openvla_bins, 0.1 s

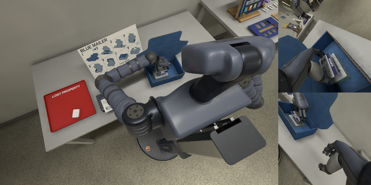R 503 -227 863, 1 38 92, -69 -67 28, 38, tips 15 20 124, 21 73 125, 4 73 125, -12 74 122, -27 76 109. L 165 -172 945, -4 26 97, -95 29 -12, 86, tips 14 3 125, 24 -97 126, 6 -97 125, -10 -43 56, -22 -41 51. Base. Camera 880, -1 -38 -92

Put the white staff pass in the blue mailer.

128 128 128 128 128 128 101 128 128 128 128 128 128 128 128 128 128 128 128 128 128 128 128 130 134 128 128 128 189 128 128 128 128 128 128 128 128 128 128 128 128 128 128 128 128 128 128
